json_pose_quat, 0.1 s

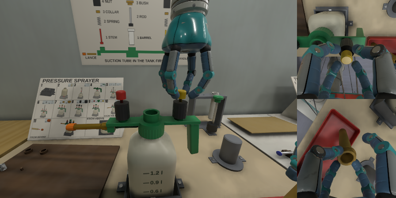R 290 -260 151, 2 43 -90, 100 -6 0, 25, tips 0 -16 122, 43 0 128, 0 22 124, -25 0 124. L 383 -59 272, -1 0 -100, 76 -65 -1, 31, tips 0 22 123, 22 0 123, 0 -22 123, -22 0 123. Base. Head 2 17. Camera 170 3 320, 95 3 -30, 3 -100 0
{"right": {"position": [0.290, -0.260, 0.151], "rotation": [0.150, -0.711, -0.668, -0.158], "gripper": 0.025, "thumb": [0.000, -0.016, 0.122], "index": [0.043, 0.000, 0.128], "middle": [0.000, 0.022, 0.124], "ring": [-0.025, 0.000, 0.124]}, "left": {"position": [0.383, -0.059, 0.272], "rotation": [0.002, -0.907, -0.421, 0.004], "gripper": 0.031, "thumb": [0.000, 0.022, 0.123], "index": [0.022, 0.000, 0.123], "middle": [0.000, -0.022, 0.123], "ring": [-0.022, 0.000, 0.123]}, "base": [0.000, 0.000, 0.000], "head": [0.030, 0.300]}

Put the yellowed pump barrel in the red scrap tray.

{"right": {"position": [0.290, -0.264, 0.150], "gripper": 0.009, "thumb": [0.000, -0.004, 0.116], "index": [0.047, 0.000, 0.127], "middle": [0.000, 0.006, 0.118], "ring": [-0.026, 0.000, 0.124]}, "left": {"index": [0.023, 0.000, 0.123]}}
